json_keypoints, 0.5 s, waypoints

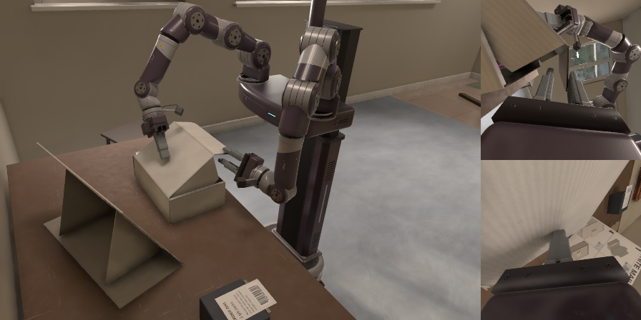R 520 0 158, 0 61 -79, -2 79 61, 0. L 362 122 177, 33 -93 14, -39 -1 92, 30. Base. Camera 859 954 725, -48 -72 -50, -85 53 5
{"right": {"points": [520.0, -73.3, 253.2, 520.2, -7.6, 152.3, 519.8, 8.2, 164.6]}, "left": {"points": [322.6, 234.1, 160.8, 352.5, 121.9, 200.1, 372.1, 122.2, 154.3]}, "base": [0.0, 0.0, 0.000]}

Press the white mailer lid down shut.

{"right": {"points": [523.0, -72.3, 251.9, 523.2, -6.7, 150.9, 522.8, 9.3, 163.4]}, "left": {"points": [301.3, 282.3, 180.8, 285.9, 155.7, 217.6, 356.0, 172.7, 129.4]}, "base": [-0.2, -0.1, 0.000]}
